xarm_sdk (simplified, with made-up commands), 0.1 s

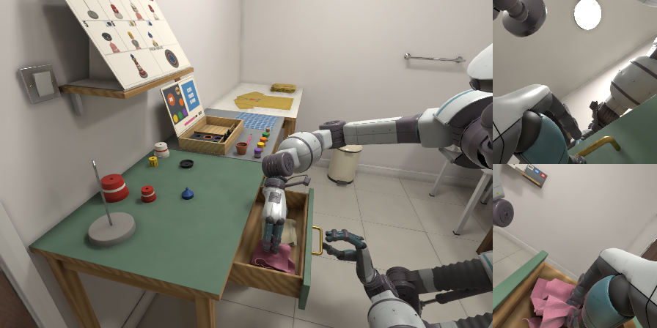R 648 123 768, -1 32 -95, 0 95 32, 0, tips 21 47 154, 30 67 155, 6 66 156. L 472 9 717, 98 1 18, 18 0 -98, 26, tips 21 -35 153, 30 -82 155, 6 -81 154. Base. Camera 611 691 1359, 19 -85 -49, -97 -24 3
right.set_servo_cartesian([647.9, 122.9, 767.5, 161.3, -0.6, -180.0])
right.set_gripper_position(0)
right.move_thumb(21.4, 46.8, 154.4)
right.move_index(30.5, 67.5, 155.3)
right.move_middle(5.9, 65.8, 156.0)
left.set_servo_cartesian([472.5, 8.6, 717.4, -79.9, 0.1, -89.5])
left.set_gripper_position(185)
left.move_thumb(21.3, -35.2, 153.1)
left.move_index(30.0, -81.7, 154.6)
left.move_middle(5.8, -81.3, 154.2)
base.move(0.0, 0.0, 0.0)

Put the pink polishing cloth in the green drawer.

right.set_servo_cartesian([647.8, 103.8, 749.5, 161.4, -0.6, -179.9])
right.move_thumb(22.9, 63.6, 149.1)
right.move_index(29.6, 57.3, 151.6)
right.move_middle(6.5, 59.7, 152.1)
left.set_servo_cartesian([472.2, 8.6, 717.2, -79.8, 0.0, -89.4])
left.set_gripper_position(184)
left.move_thumb(21.5, -35.0, 153.1)
left.move_index(30.1, -81.6, 154.3)
left.move_middle(5.7, -81.5, 154.1)
